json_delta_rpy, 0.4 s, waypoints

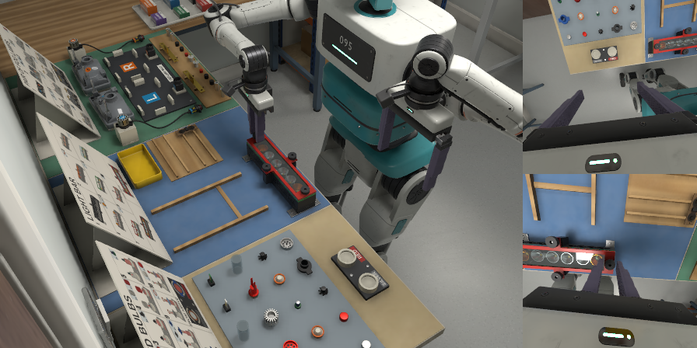R 327 -142 905, 0 0 -100, -7 -100 0, 31. L 241 339 1142, 0 0 -100, 0 -100 0, 128. Base. Camera 876 857 1908, -34 -61 -72, -86 51 -2

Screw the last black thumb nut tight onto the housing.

{"right": {"position": {"x": 0.6, "y": -0.5, "z": -0.1}, "rotation": {"roll": 0.2, "pitch": -0.1, "yaw": 52.7}}}
